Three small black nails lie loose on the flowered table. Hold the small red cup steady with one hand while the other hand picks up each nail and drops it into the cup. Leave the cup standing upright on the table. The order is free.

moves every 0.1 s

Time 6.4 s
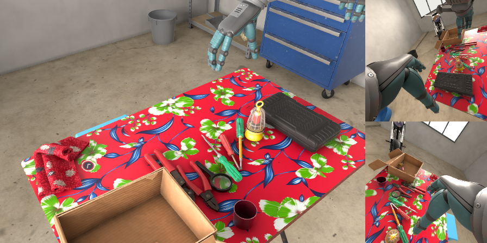C539 R534597431508599490412502453096t515488623i521606624m504606625r487607622e476503449 L615582477488599493521509597096t515512623i521394624m504394625r487393622e666584570

hold
Rm500498500
Ri498500500m500481499r500489501
Ri496500500m500456485r500458494
Ri495500500m502445462r502437467
Rm502460457r503450448
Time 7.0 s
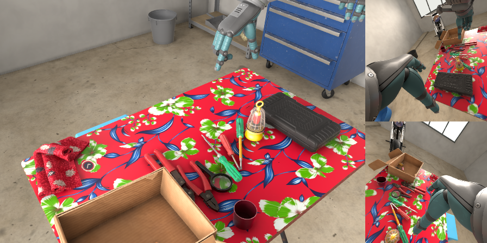C539 R534597431508599490412502453076t515488623i517605624m505552599r488550602e476503449 L615582477488599493521509597096t515512623i521394624m504394625r487393622e666584570

Ri498500500m502483469r502479458
Rr501496480
Rm500499494r500499493
Rm500500496r500500495
Rr500501496 B501500497
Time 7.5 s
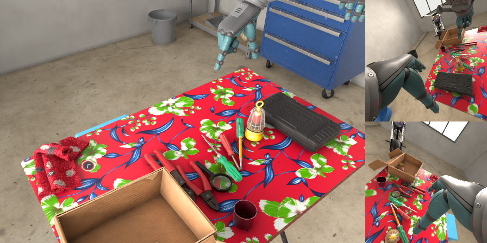C539 R534597431508599490412502453072t515488623i515605624m506544575r490540567e476503449 L615582477488599493521509597096t515512623i521394624m504394625r487393622e666584570

B505500490
B510500480
B515500470
B519501460
B524502450
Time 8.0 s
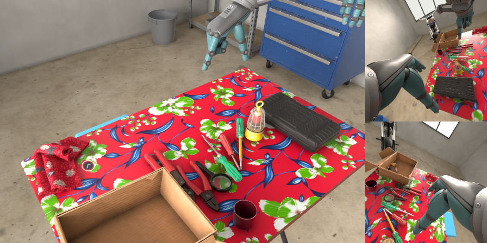C539 R525597429507599489408502462072t515488623i515605624m506544575r490540566e471503453 L610582467487599495531509595096t515512623i521394624m504394625r487393622e670584557

B529502442
B533503436
B535506430
B538509425
B540511421
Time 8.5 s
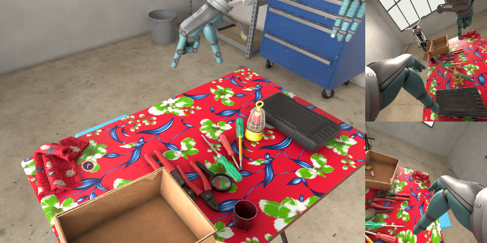C539 R506597430504599488401502487072t515488623i515606624m506544575r490540566e459503465 L598582445486599498554509584096t515512623i521394624m504394625r487393622e678584518

B541514418
B540517417
B539519418
B537520420
B534522423
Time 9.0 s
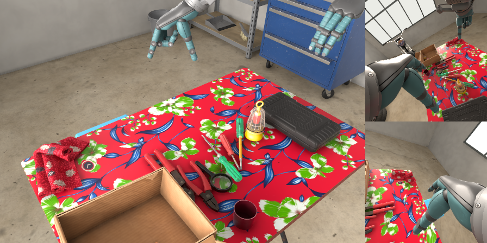C539 R491597438500599487401502517072t515488623i515606624m506544575r490540566e456503486 L583582425486599502576509564096t515512623i521394624m504394625r487393622e680584471

B530523427
B526522432
B523520439
B519519446
B515517455
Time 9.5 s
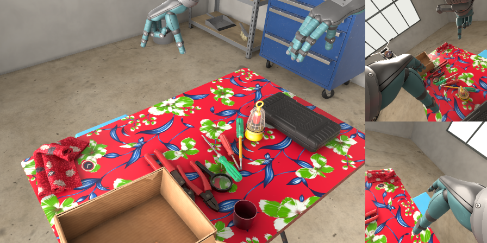C539 R485596451497599487408502539072t515488623i515606624m506544575r490540566e462503507 L571582417487599505589509545096t515512623i521394624m504394625r487393622e676584438

B511513464
B507509474
B504506484
hold
hold
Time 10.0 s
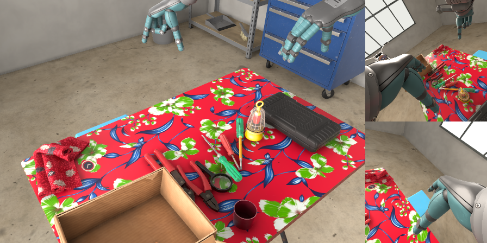C539 R484597456496599488411502545072t515488623i515606624m506544575r490540566e466503514 L568582416488599506592509539096t515512623i521394624m504394625r487393622e673584428

hold
hold
hold
hold
hold
R500501500 L500501500
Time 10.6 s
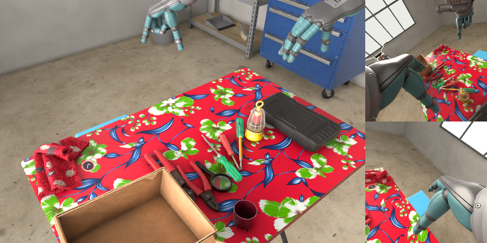C539 R484597456496599488411502545072t515488623i515606624m506544575r490540566e466503514 L568582416488599506592509539096t515512623i521394624m504394625r487393622e673584428

R500506500e500506500 L500506500e500506500
R500514500e500515501 L500514500e500515500
R500521501e500521500 L500521500e500521500
R500524500e500521498 L500524500e501522501
R500522499e500521498 L500522500e501521501
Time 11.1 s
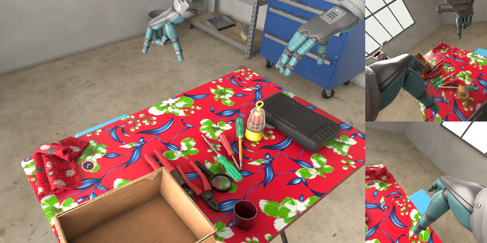C539 R484606456496599488411502545072t515488623i515606624m506544575r490540566e466510513 L568591416488599506592509539096t515512623i521394624m504394625r487393622e674591428

R500517500e500520502 L500517500e499519499
Re500512504 L500508500e498512498
R500502500
hold
hold
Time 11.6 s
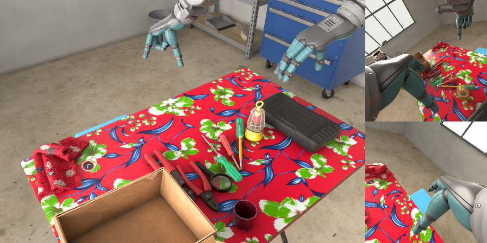C539 R484609456496599488411502545072t515488623i515606624m506544575r490540566e466515514 L568594416487599506592509539096t515512623i521394624m504394625r487393622e673597428

hold
R506505500498504495500t500504501i500496501 L501501499500498502500t500496501i500504501m500505500r500505500
R512511499496509489500t500512501i500489501 L502501497499496503500
R520517497493514482500t500512501i500487501 L504503493499494505500t500496501i500505501m500505500r500505500
R525519494491517477500t500511499i500487495 L505504489499493506500t500494501i500503501m500501500r500503500
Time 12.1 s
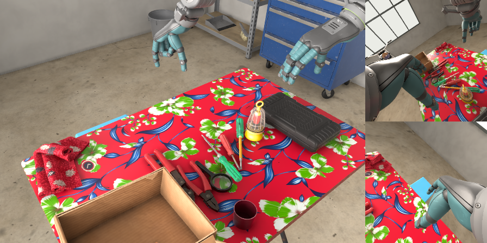C539 R491614454513597480421522557054t515500624i515593625m506544575r490540566e465519517 L569595414482598504588515545093t515508624i521400626m504399625r488399622e676598430

R528516490489520475500t500510493i500487487 L506505486499492506500t500487502i500507501m500502500
R528512487489521476500t500512486i500487483 L505507483499492506500t500496501i500502500
R527508483489521476500t501511484i501490488 L504508481499493505500t500492501i500505500m500504500
R525504480489522476500t501512489i501490495 L504508481499493504500t500506499i500496499m500501500
R522500478489523477500t501512494i501490499 L504508481500493504500
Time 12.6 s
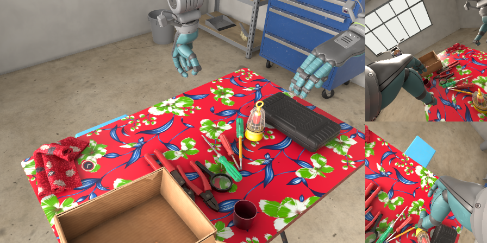C539 R506618445539578450466562571025t516518608i517572608m506544575r490540566e465528525 L571598404472596500580523556083t515501626i521403626m504402625r488400622e682600435

R519496477490523478500t501510498i502488500 L503509482500493504500
R516493475490523478500t501509499i501495500 L502510482500493503500t500503499i500499500m500499500
R512491473490523478500t501506500i501495500 L501510481500493503500
R508488473490524478500t500505500i500496500 L501510482500493503500
R504486472490524478500t499499500i500497499 L501511482500494502500
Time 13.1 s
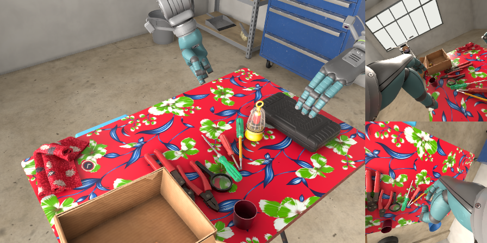C539 R512612430536550421525577560008t517530606i518562608m506544575r490540566e466532530 L572604394467594496571527565090t515506624i521401626m504401625r488400622e684601439

R500484473491524478500t500503498i501491496m500500497r500500498 L500511482501494502500
R495483473491525479500t500502500i500499500m500500499r501500500 L499511482501494502500
R490483473492525479500m500500501r500500501 L498512483501494503500
R487483475492525479500t501506498i501496499m501500500r500500499 L498513483501494503500
R482483477493525479500t501501500i500501500m500500501r499500500 L498512483502494503500
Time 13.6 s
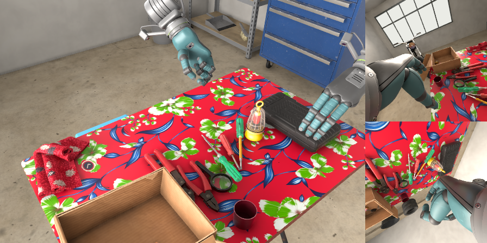C539 R507602415510526404573564525001t518535605i519557606m507543573r490540565e467536533 L571610385463593495562528573090t515506624i521401626m504401625r488400622e682603441

R479483479493525479500t500500501 L498512483502494502500
R474484481493525479500r500500501 L497513484502494502500
R471485483494525479500i499502501 L496513484502494503500
R469488486494525478500 L496513484502495504500
R466491489495525479500 L496514484502495504500
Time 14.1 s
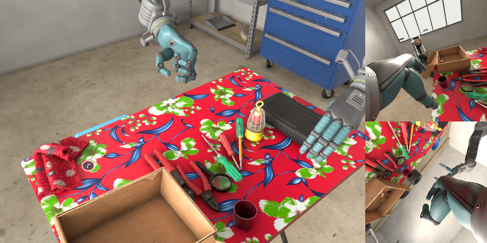C539 R490595406473518405593530479004t518533607i518561608m506543574r490540566e470544539 L569617376459591495553528580090t515506624i521401626m504401625r488400622e678604442

R465494492495525479500 L495514485503495504500
R462496495496526479500 L494514485504495504500
R462500499496526478500 L494514485504495504500
R462502502496525478500 L494514486504495504500
R462506505497525478500 L494514487504495505500
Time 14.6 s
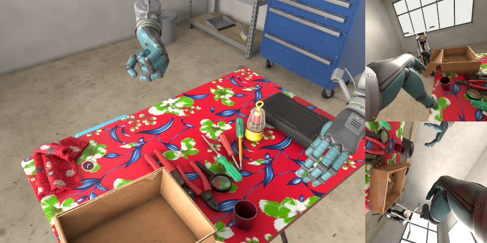C539 R469595406442530424577491437004t518533607i518561608m506543574r490540566e476559545 L565624369453588498543525587090t515506624i521401626m504401625r488400622e672605443

R462509508498525479500 L494514487505495506500
R464513511498524478500 L493514487505495506500
R467518514498524478500e516525506 L493515488505495506500
R470522516499525478500 L493515489506496506500e494497493
R474524518499524477500 L492514489506496507500e498494488
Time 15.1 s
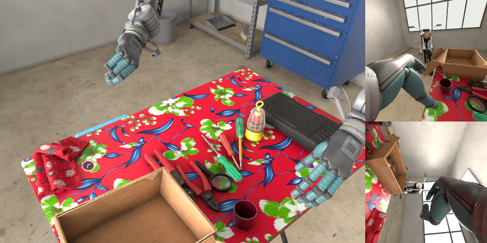C539 R450605415431555452533465412004t518533607i518561608m506543574r490540566e483570547 L561632363443582502533520592090t515506624i521401626m504401625r488400622e667605442

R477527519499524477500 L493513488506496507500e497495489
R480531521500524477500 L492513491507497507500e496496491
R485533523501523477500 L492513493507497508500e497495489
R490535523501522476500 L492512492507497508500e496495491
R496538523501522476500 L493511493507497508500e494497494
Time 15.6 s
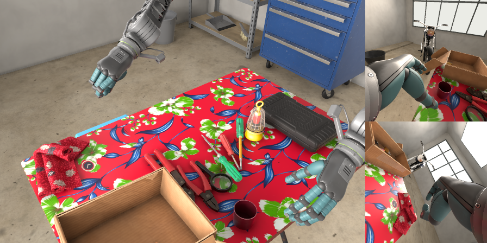C539 R443623427447582479477462410004t518533607i518561608m506543574r490540566e490579548 L556638358432573508525512596090t515506624i521401626m504401625r488400622e665603436

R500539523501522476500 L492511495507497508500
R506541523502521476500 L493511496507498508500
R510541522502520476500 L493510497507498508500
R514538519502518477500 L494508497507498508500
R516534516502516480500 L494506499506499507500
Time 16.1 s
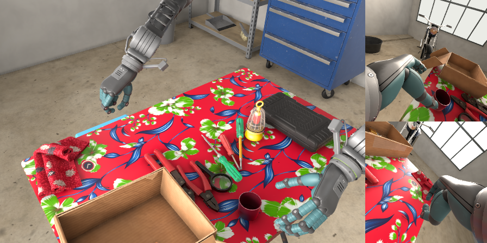C539 R449645439483598494435484426004t518533607i518561608m506543574r490540566e499589547 L552643356422561515520503598090t515506624i521401626m504401625r488400622e662601434

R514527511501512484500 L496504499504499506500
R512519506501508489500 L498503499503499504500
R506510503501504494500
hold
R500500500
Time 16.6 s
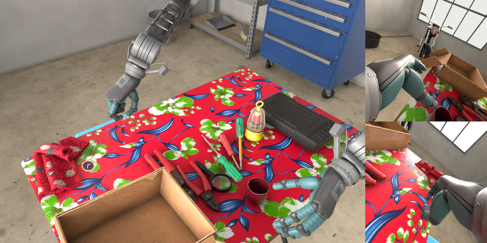C539 R454652442496600497426495433004t518533607i518561608m506543574r490540566e503592546 L551644356419556516519500598090t515506624i521401626m504401625r488400622e661600432

hold
L501500502
L505499508498502497500
L512498516497503494500
R500500501 L520498527497505495500
L524500534499506497500
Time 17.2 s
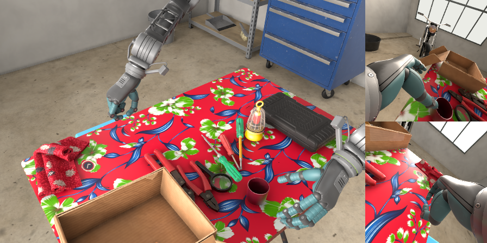C539 R454652442496600497426495433004t518533607i518561608m506543574r490540566e503592546 L556643363423561517523502597090t515506624i521401626m504401625r488400622e667603437

L517503530501507500500
L506505520503506503500
L500503508
hold
hold
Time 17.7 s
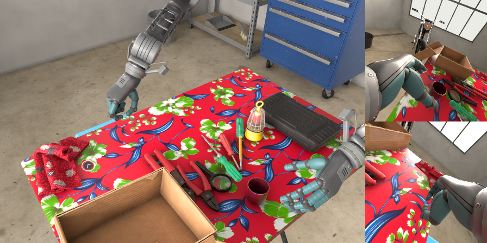C539 R454652442496600497426495433004t518533607i518561608m506543574r490540566e503592546 L561645372423560524530500595090t515506624i521401626m504401625r488400622e676603439

hold
R500503499 L492505503t500494500i500504500m500505500r500505500
R499506499500499500500 L484511505
R499510499500498500500 L477516507t500495500i500504500m500505500r500505500
R498513499500498500500 L474518507t500495500i500504500m500505500r500505500
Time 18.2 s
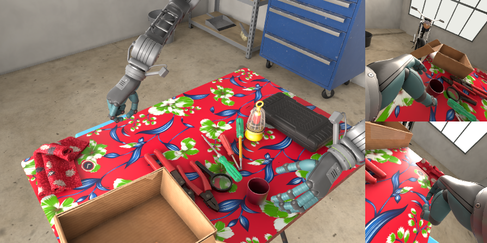C539 R454655442496600497427495432004t518533607i518561608m506543574r490540566e503592545 L555649374423559525531500595079t515500624i521405626m504406625r488405622e670604439

R499515498499498500500 L476517507500500500500t500495500i500504500m500505500r500505500
R499514498499498500500 L481515507t500495500i500504500m500505500r500505500
R500515499500498500500 L487511505t500495500i500504500m500505500r500505500
R500514500 L490508503500500500500t500495500i500504500m500505500r500505500
R500512500 Lt500495500i500504500m500505500r500505500
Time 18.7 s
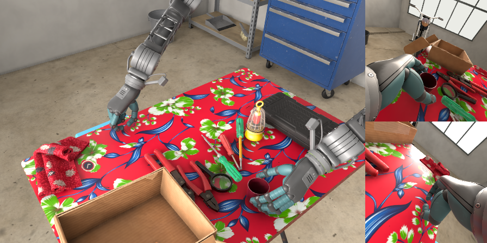C539 R453662441496600496429495430004t518533607i518561608m506543574r490540566e504594543 L545656377423559525531500595065t515492624i521411626m504414625r488413622e661604439

R500510499 Lt500496500i500504500m500505500r500505500
R500508500 Lt500496500i500504500m500505500r500505500
R500506500 Lt500496500i500504500m500505500r500505500
Lt500496500i500504500m500505500r500505500
Rt500499501 Lt500496500i500505500m500505500r500505500
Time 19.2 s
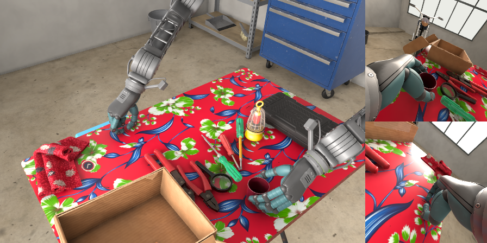C539 R453665441496600496429495430003t517534605i518561607m506543574r490540566e504595542 L545656377423559525531500595052t515486624i521418626m504421625r488421622e661604439

Rt500498501 Lt500496500i500505500m500505500r500505500
Rt500498502 Lt500501500i500505500m500501500r500505500
Rt500503502i500496501 L500500500i500505500r500505500
R501503501 Li500506500r500505500
R501503502t500504501i500495500 Li500506500r500505500
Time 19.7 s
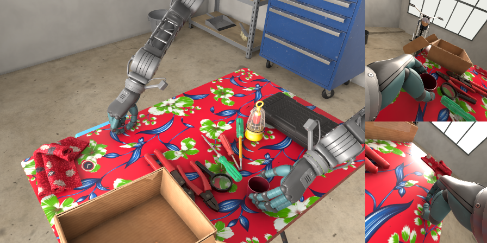C539 R453665440496600496429495430000t517536606i518558608m506543574r490540566e504595542 L545656377423559525531500595047t515487624i521426626m504423625r488428622e661604439

R501503502i500495500e497497501 Li500506500m500499500r500499500
Ri500495500e497497501 Lt500495500i500501500m500501500r500501500
Rt500501501 Lt500490499i500502499m500502499
Rt500502500i500497500 Lt500486498i500505498m500504499
Rt500503500 Li500507498r500502499
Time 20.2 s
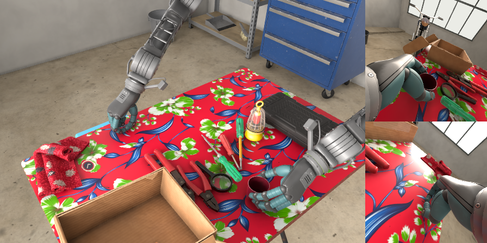C539 R453665441496600496429494430000t517539606i519553607m506543574r490540566e503594542 L545656377423559525531500595044t516485624i521427625m504425625r488429622e661604439

Lt500488499i500509499m500504500r500503499
Rt500503500
R501502501t500500499
R501499501t501504498i501495498m500500498r500500498 Li500507498m500502499
R501495501t501507496i501492496m500500497r500500497
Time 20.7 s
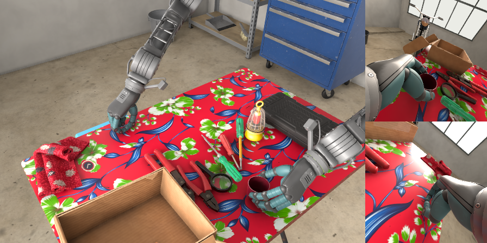C539 R453665441496600496429495430000t517540606i519552608m506543574r490540566e503594543 L545656377423559525531500595044t516486624i521428626m504426625r487429622e661604439

R501491501t501506496i501494496m500500497r500500497
R500488500t501508496i501493496m500500497r500500497
R499485500i502492495m500500497r500500497
R500483500t502509495m500500497r500500497
R500489500m500500497r500500497
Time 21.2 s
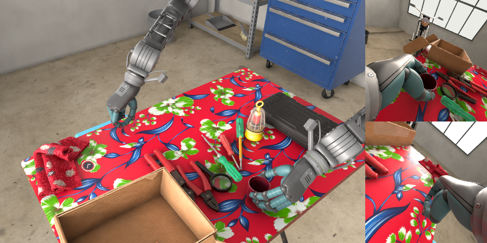C539 R453658441496600496429495430000t517540606i519551608m506543569r490540560e502592545 L545656377423559525531500595044t516486624i521428625m504426625r487429622e661604439

R500496500
Rt501509495m500500497r500501497
hold
R500499500500499500500
R502493499498498502500m500501498r500501499
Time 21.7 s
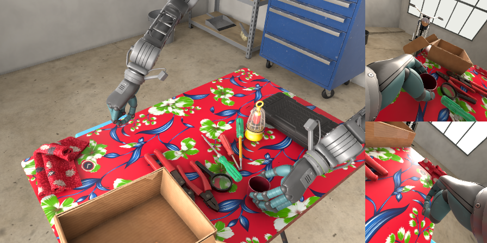C539 R453657441496600496429495429000t517540606i519551608m506543565r490541557e501591545 L545656377423559525531500595044t516486624i521428625m504426625r487429622e661604439

R507487496495496505500
R519485488493493507500
R530485479493491508500
R537487473493491507500
R540490470493491506500
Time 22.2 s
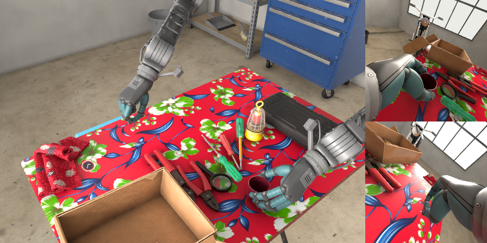C539 R464650432486598484440479423000t517540606i519551608m506544563r490542556e507594547 L545656377423559525531500595044t516486624i521428625m504426625r487429622e661604439

R542493469494491504500
R542494469495492503500
R541495469496492502500e509511484
R542497470497492500500
R542497470498492500500
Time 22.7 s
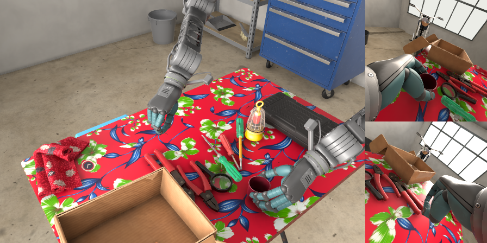C539 R486647415484595474454470417000t517540606i519551608m506544563r490542556e514601539 L545656377423559525531500595044t516486624i521428625m504426625r487429622e661604439

R542497470498492499500
R542496469498491498500
R542497470499491498500
R542497470500492498500
R543497470500492498500
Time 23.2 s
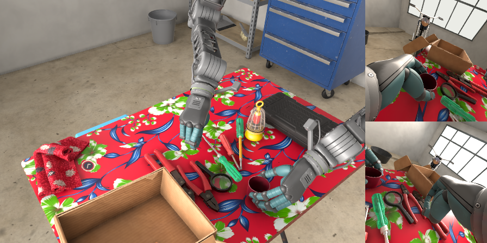C539 R509645399490595470466469411000t517540606i519551608m506544563r490542556e519606527 L545656377423559525531500595044t516486624i521428625m504426625r487429622e660604439

R543497470501492498500
R542499471501491498500
R543499471501491499500
R543501471502491499500
R540503473502491499500
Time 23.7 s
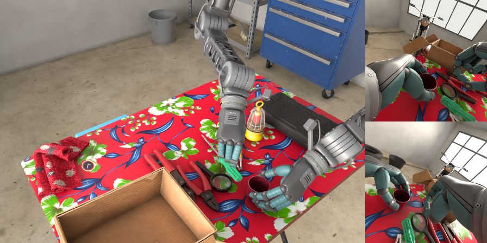C539 R532645383497596472480472406000t517540606i519551608m506544563r490542556e524609510 L545656377423559525531500595044t516486624i521428625m504426625r487429622e660604439

R534507477502491500500
R523511485501492501500
R513513492501494501500
R505509497
hold
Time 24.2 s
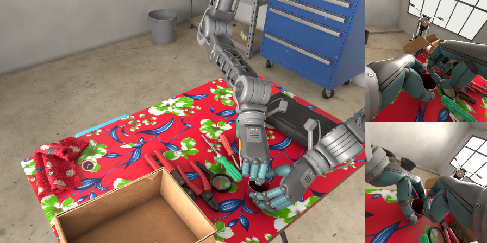C539 R543650376500597474492474404000t517540606i519551608m506544563r490542556e526609501 L545656377423559525531500595044t516486624i521428625m504426625r487429622e660604439

R500500500 Lt499487498i499507499
hold
R500500501t501507496i501494496r500501500
R503501502t500502499i500498499
R505502504t500499500i500501500r500499500
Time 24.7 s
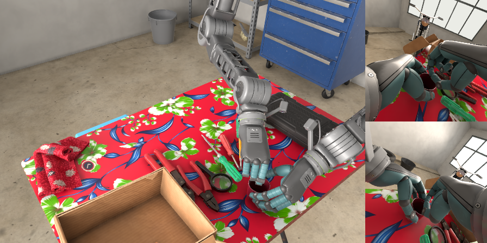C539 R543650376500597474492474404000t517540606i519551608m506544563r490543556e526609501 L545656377423559525531500595044t515485624i520428625m504425625r487429622e661604439

Rt500497500i500503500r500499500
R501500501501500500500t500494501i499505500
R500497496508499499500t500485501i498517500m500500502r500499504
R500493493516499498500t500488500m500500506r500499505
R499490492519500499500t500491501m500498508r500500507
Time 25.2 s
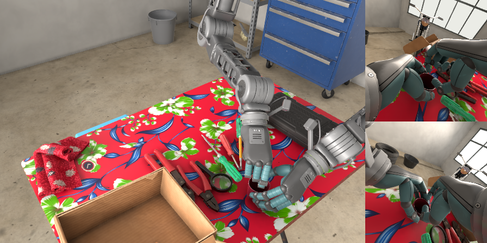C539 R544649376501599485492485401013t517528607i517566608m506544566r490541559e525608496 L545656377423559525531500595044t515485624i520428625m504425625r487429622e661604439

R501491494520499499500t500497500m500499507r500499506e489486462
R502492496520499498500m500500505e485482461
R498492496518500499500t500500499
R498491498508500500500r500500501
R498491501497501500500
